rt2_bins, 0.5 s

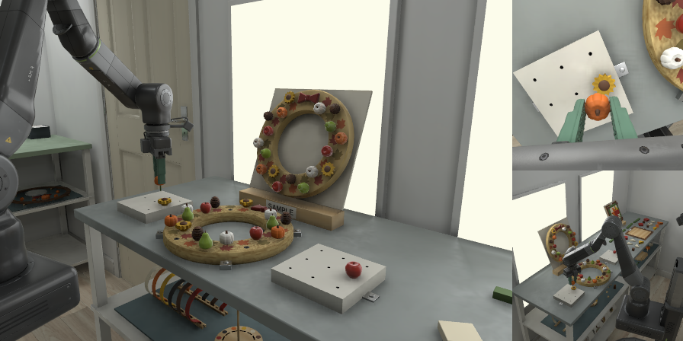R 521 -22 106, -1 0 -100, -55 -83 0, 29. Base. Camera -280 -783 384, 85 48 -23, 49 -87 0

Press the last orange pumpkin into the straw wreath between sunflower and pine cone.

0 152 35 128 128 128 128 213 128 128 128
